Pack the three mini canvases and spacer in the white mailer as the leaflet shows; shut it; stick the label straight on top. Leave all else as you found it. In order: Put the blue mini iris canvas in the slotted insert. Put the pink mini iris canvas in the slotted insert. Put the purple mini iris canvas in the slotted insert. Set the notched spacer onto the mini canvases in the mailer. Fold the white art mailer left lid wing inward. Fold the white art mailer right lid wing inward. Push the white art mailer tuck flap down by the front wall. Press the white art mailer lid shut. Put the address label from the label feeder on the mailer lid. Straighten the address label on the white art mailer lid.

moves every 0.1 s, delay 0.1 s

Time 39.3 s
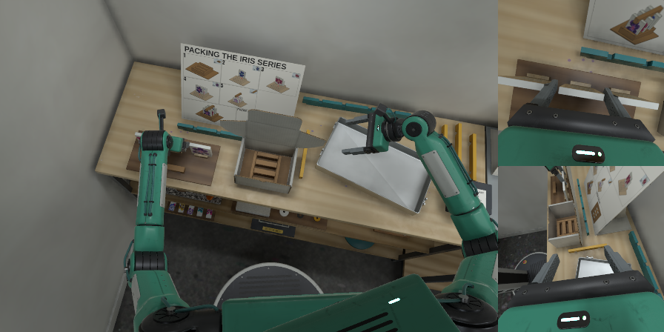C571 R581755364431570515520500598090e660734274 L439801379507592539598500482088e437755264

L500499499500500500496
hold
L500499499500500500496
hold
L500499499500500500496
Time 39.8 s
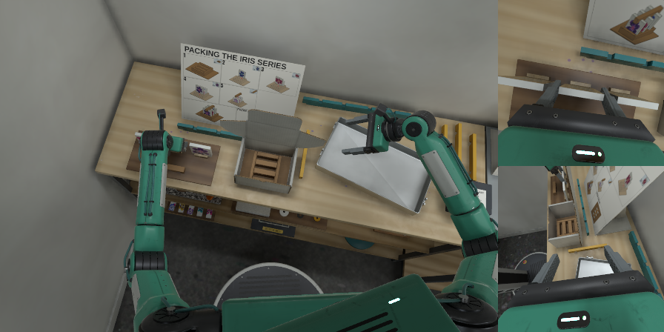C571 R581755364431570515520500598090e660734274 L439801380507592539598500482078e437755264

hold
L500499499500500500496
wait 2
L500498499
L500495499
L500490499
L499479499
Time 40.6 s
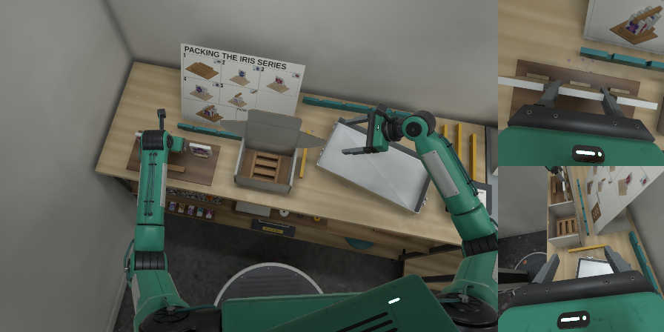C571 R581755364431570515520500598090e660734274 L440800380507592539598500482075e436755264

L500468499
L503460499e499496507
L507456498
L517460496
L527468494
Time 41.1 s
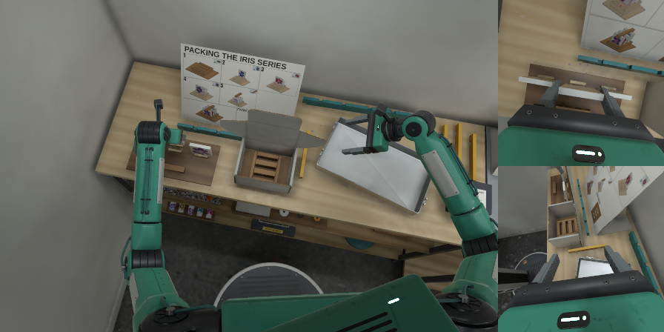C571 R581755364431570515520500598090e660734274 L441783379507592539598500482075e435753266

L538480492
L545489491
L549495490
L550497490
R499499499 L550498489
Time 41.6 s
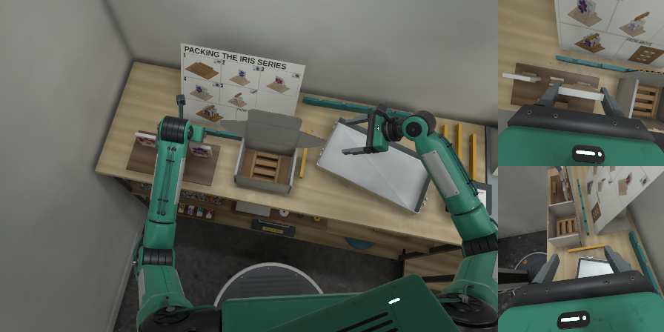C571 R581755364431570514520500598090e660734274 L462773375507592539598500482075e443755268

L549498489
L549498490
L550498490
L550499490
L549499489
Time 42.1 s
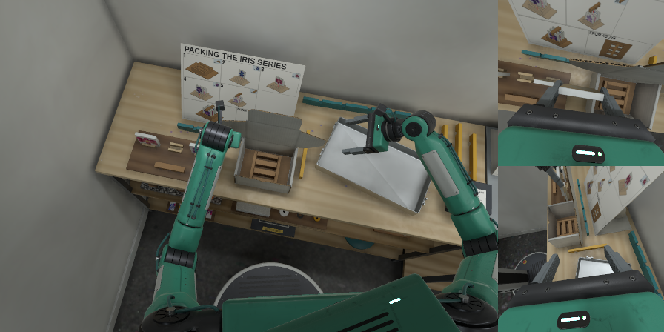C571 R581755364431570514520500598090e660734274 L491772371507592539598501482075e457759268

L548499489
L545501490
L538504491
L531506493
L521506495
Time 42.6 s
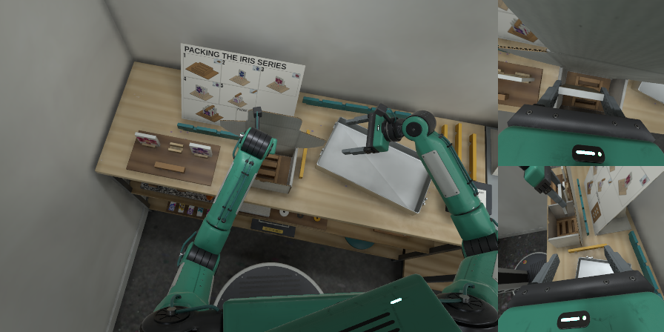C571 R581755364430570515520500598090e660734274 L516773366507592539598501481075e472760269

L512505496
L505502497
hold
hold
hold
hold
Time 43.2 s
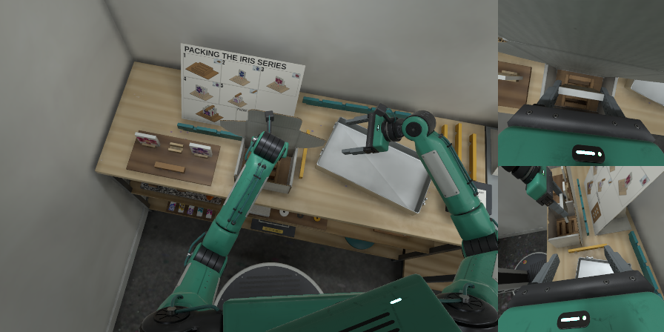C571 R581755364430570515520500598090e660734274 L523775365507592539598500481075e476760268

hold
L498499499
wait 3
L500503500
L501508502
L501516503
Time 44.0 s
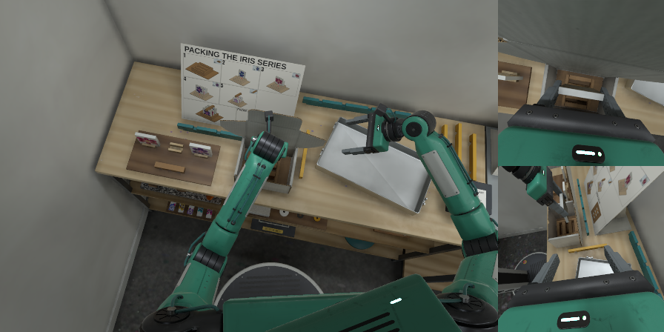C571 R581755364430570515520500598090e660734274 L523776365507592539598500481075e476760268

L501522504
L501525503501501500500
L500525501
L499520500
L499512499
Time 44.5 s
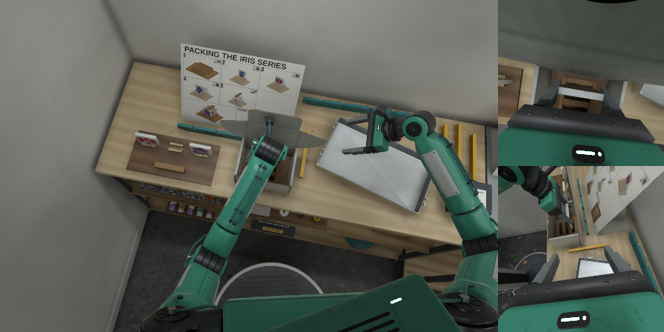C571 R581755364430570515520500598090e660734274 L524788367507592539598501481075e476761266

L499505498
L499501498
hold
hold
L499501499
L499504499
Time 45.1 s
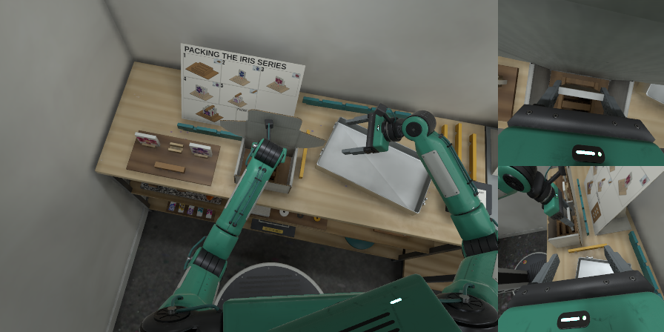C571 R581755364430570515520500598090e660734274 L524792367507592539598501481075e476761265

L500507499
L500509498500499500500
L499511498
L499511499
L499510499
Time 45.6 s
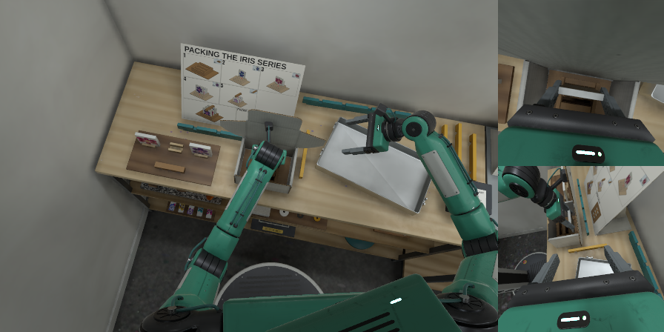C571 R581755364430570515520500598090e660734274 L524797367507592539598501482075e476762264

L499509499
L499507499
L499504499
hold
hold
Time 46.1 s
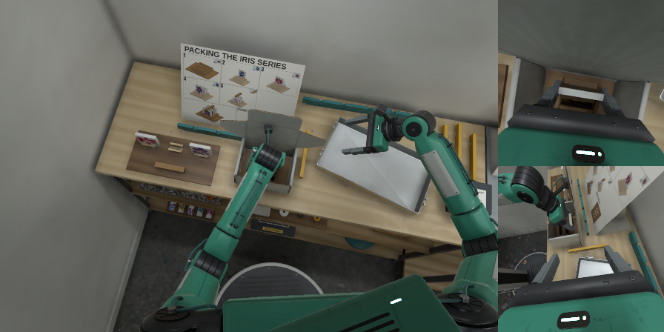C571 R581755364430570515520500598090e660734274 L524801367507592539598500481075e476762263

hold
L499501499500500500513
hold
hold
hold
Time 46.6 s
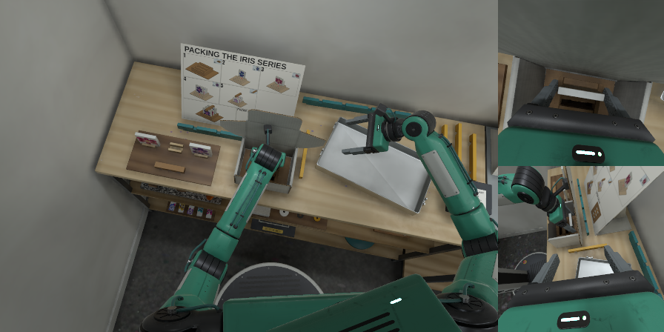C571 R581755364430570514520500598090e660734274 L524802367507592539598500482088e476762263

L500495499
L500489499
L499479499
L498469499
L491466501
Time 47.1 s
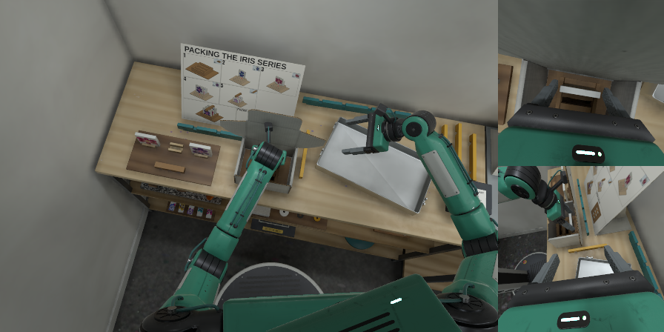C571 R581755364430570515520500598090e660734274 L524795367507592539598500481088e476762264

L481470502
L469481504
L457491506
L449497507
L447499508
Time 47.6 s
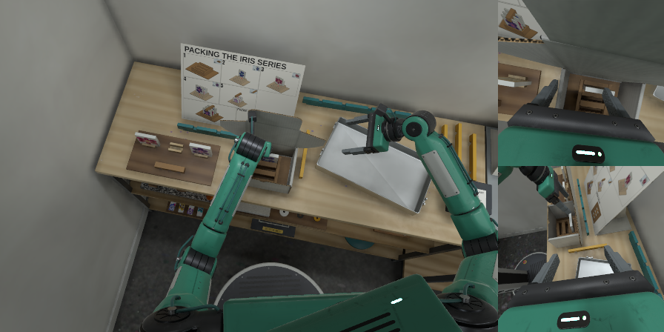C571 R581755364430570514520500598090e660734274 L508784369507592539598500481088e469761266

L447499508
L447499508
L446499507
L446499507
L447499508
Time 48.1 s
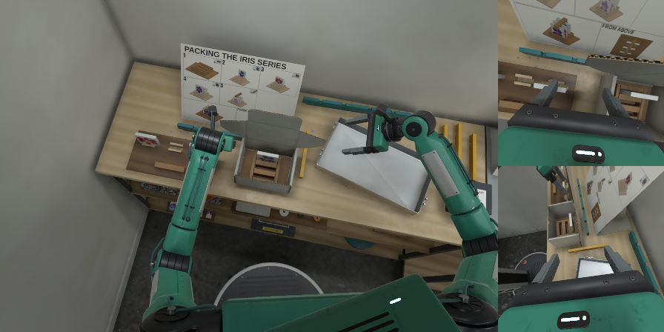C571 R581755364430570515520500598090e660734274 L479784374507592539598500481088e452759265

L447499508
L447499508
L447499507
L447499507500501500500
L447499507
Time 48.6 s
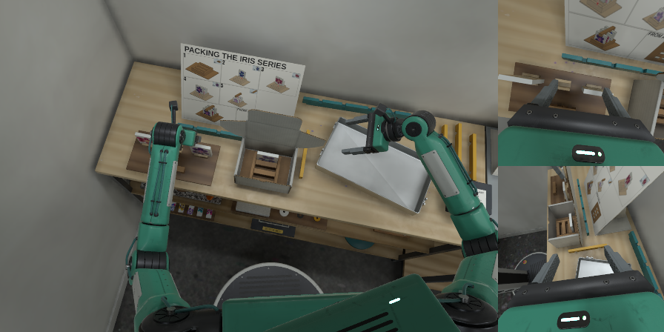C571 R581755364430570515520500598090e660734274 L449784378507592539598500481088e437755265

L448500507501500500500
L450501508
L454505506
L460509505
L470510504
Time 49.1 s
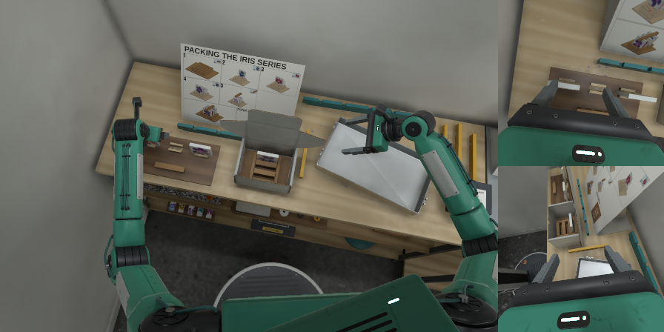C571 R580755364431570515520500598090e660734274 L422786382508591540598500481088e426748267

L481508502
L490504500
L496501499
L499499499
hold
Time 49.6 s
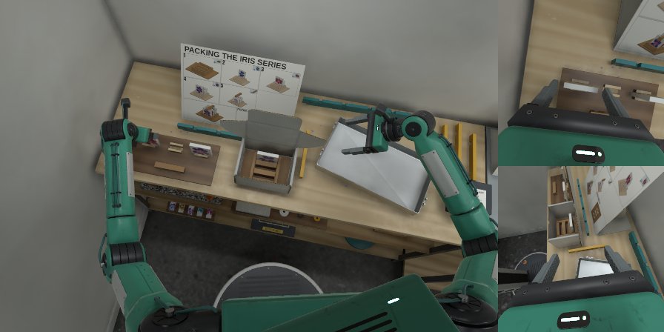C571 R580755364431570515520500598090e660734274 L414790383508591540598500481088e423746268

hold
hold
hold
L502498499
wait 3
L501502500
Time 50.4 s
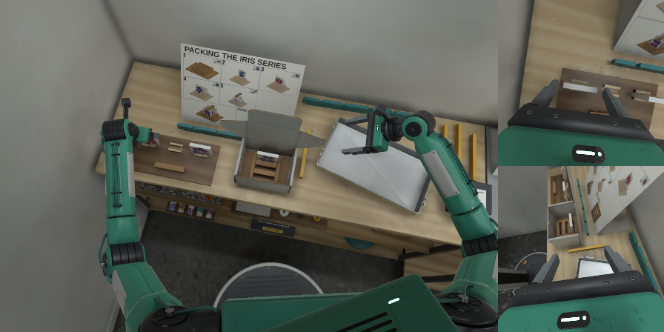C571 R580755364431570515520500598090e660734274 L415789383508591540598500481088e423746268

L501506501
L502511502
L502516502
L502517500
L501516499
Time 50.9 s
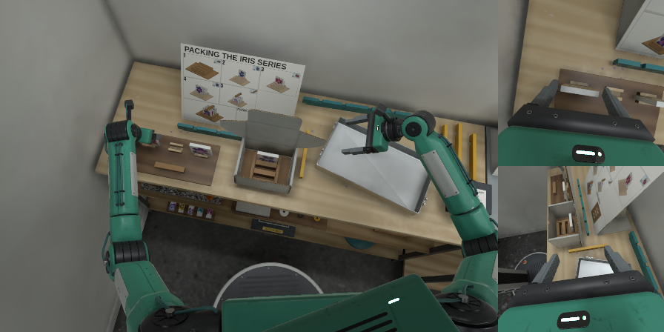C571 R580755364431570515520500598090e660734274 L415796384508591540598500481088e425746269

L500512499
L500507499
hold
L500500498
hold
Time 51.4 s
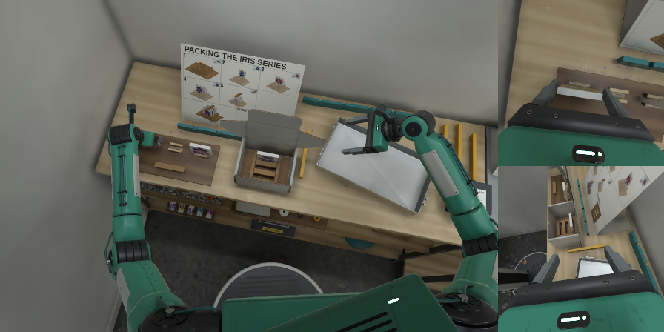C571 R580755364431570515520500598090e660734274 L415801384508591540598500481088e427747270

hold
L500499500500500500496
hold
L500499499500500500496
hold
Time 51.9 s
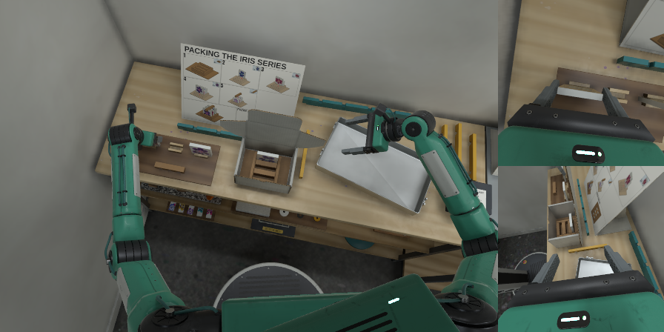C571 R580755364431570515520500598090e660734274 L415801385508591540598500481080e427747270

L500498498500500500496
hold
L500499499500500500496
hold
hold
L500495499
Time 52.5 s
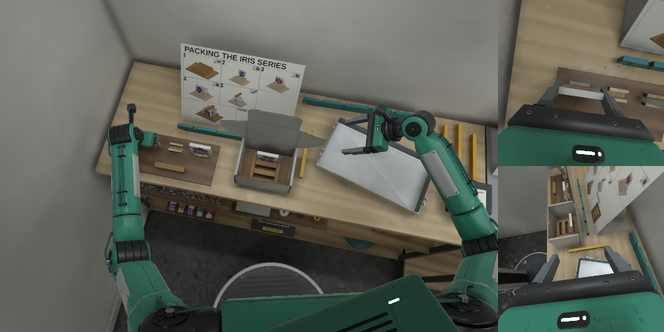C571 R580755364431570515520500598090e660734274 L415801384508591540598500481076e427747270

L500489500500499500506
L500478500
L501467499
L503459498
L508456497
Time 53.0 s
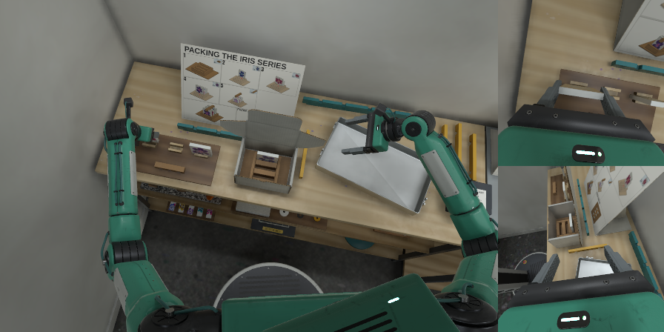C571 R580755364431570514520500598090e660734274 L416789384507592540598500482075e425746270

L519460495
L529469492
L539480489e513509498
L546490487
L549495487
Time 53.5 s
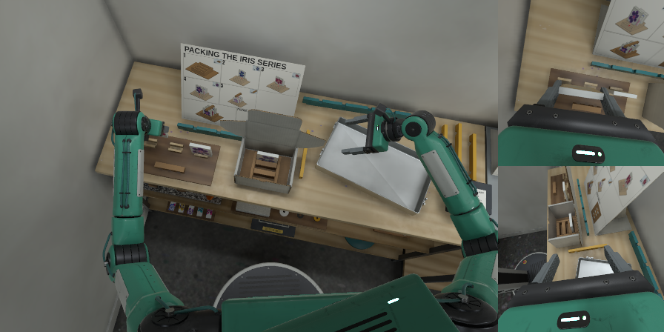C571 R580755364431570514520500598090e660734274 L431773381507591540598500482075e425747269

L550498486
L551499486
L550499486500501500500
L550498487
L550498487
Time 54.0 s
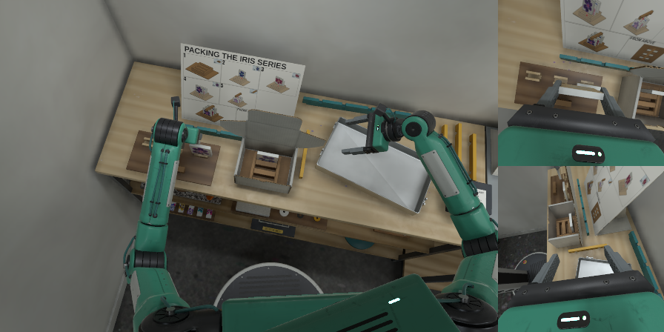C571 R580755364431570514520500598090e660734274 L459772374507592540598501481075e436754266

L550499486
L549499486
L550498486
L550498486
L550499486
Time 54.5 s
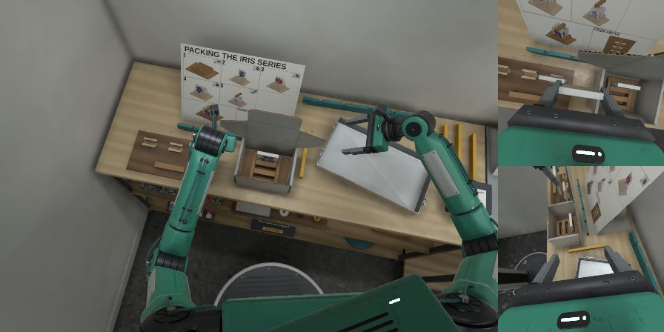C571 R581755364431570514520500598090e660734274 L487772367507592540598500481075e449758265

L549499486
L548499486
L546501487
L539504488
L532506490
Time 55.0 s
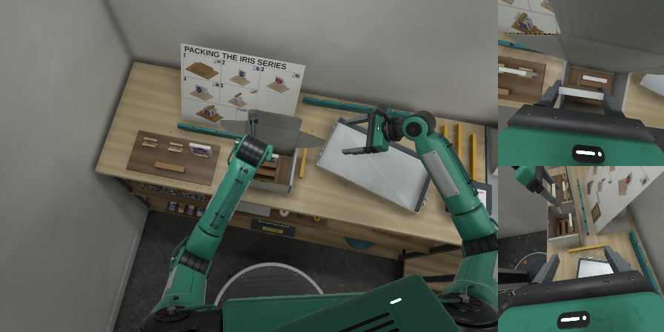C571 R581755364430570515520500598090e660734274 L514772361507592539598501481075e465761266

L522507493
L512505496
L505502497
hold
hold
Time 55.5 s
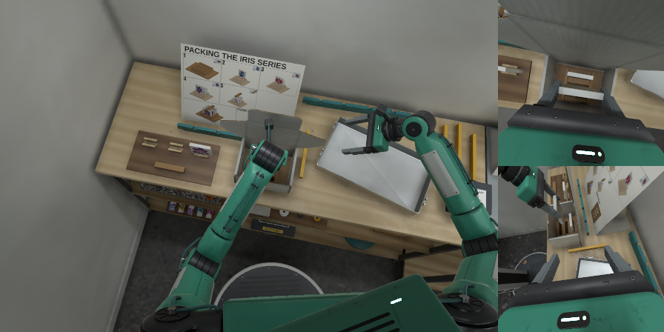C571 R581755364430570514520500598090e660734274 L523775358507592539598500481075e471761265

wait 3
L498499499
hold
L498500499
hold
hold
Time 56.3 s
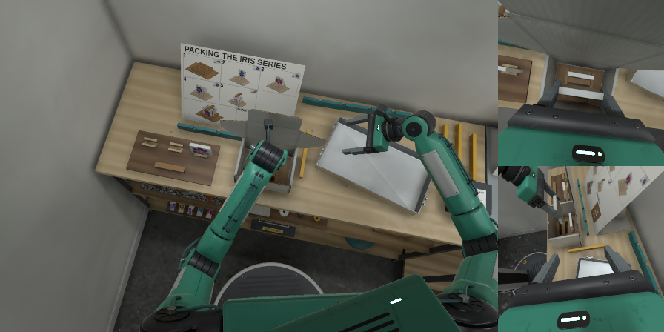C571 R581755364430570515520500598090e660734274 L522775358507592539598500481075e471762264

L499503499
L499508498
L499516498
L499522499
L499527499
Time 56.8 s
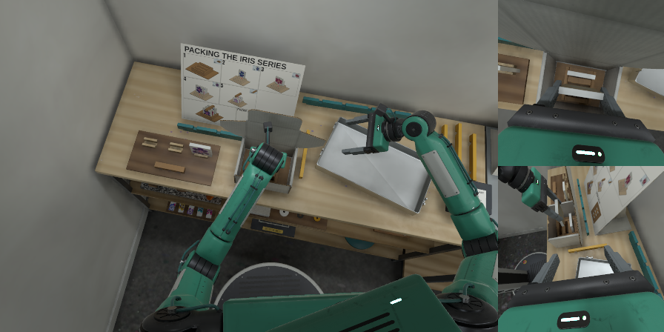C571 R581755364430570515520500598090e660734274 L522781358507592539598500481075e471762263

L499529499
L499525499
L499521498
L499517498
L499513499
